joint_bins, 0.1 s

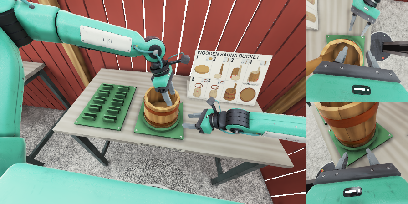R joints 89 59 -114 128 -123 22 21, 484 -111 886, 32 70 -64, 90 -43 -2, 60. L joints 116 26 -112 109 -58 54 -29, 496 -11 1026, -9 -38 -92, -99 15 3, 60. Torso joints 600. Base. Camera 131 11 1390, 66 10 -74, 15 -99 0

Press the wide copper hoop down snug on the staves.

139 132 124 131 147 130 114 138 131 142 125 138 125 124 133 140 127 128 128 128
